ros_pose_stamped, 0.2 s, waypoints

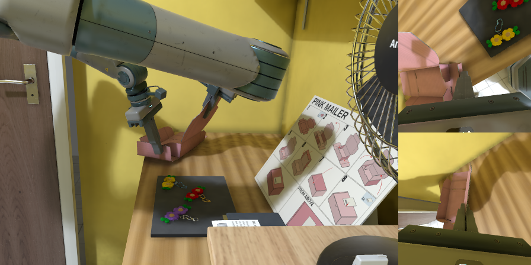R 775 -265 156, 36 45 -82, 3 -88 -47, 2. L 617 -176 55, 26 -19 -95, -96 -6 -26, 0. Base. Camera -209 -675 416, 88 38 -30, 41 -91 5
right_pose: {position: {x: 0.7747, y: -0.2646, z: 0.1561}, orientation: {x: -0.953, y: 0.030, z: -0.179, w: 0.241}}
right_gripper: {position: 0.0015}
left_pose: {position: {x: 0.6169, y: -0.1760, z: 0.0552}, orientation: {x: -0.708, y: 0.687, z: -0.163, w: 0.024}}
left_gripper: {position: 0.0000}
base: {forward: 0.0000, left: 0.0000, turn_left: 0.000}

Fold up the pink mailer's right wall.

right_pose: {position: {x: 0.7731, y: -0.2648, z: 0.1554}, orientation: {x: -0.955, y: 0.029, z: -0.169, w: 0.242}}
right_gripper: {position: 0.0000}
left_pose: {position: {x: 0.6420, y: -0.1739, z: 0.0439}, orientation: {x: -0.709, y: 0.686, z: -0.161, w: 0.024}}
base: {forward: 0.0000, left: -0.0001, turn_left: 0.000}
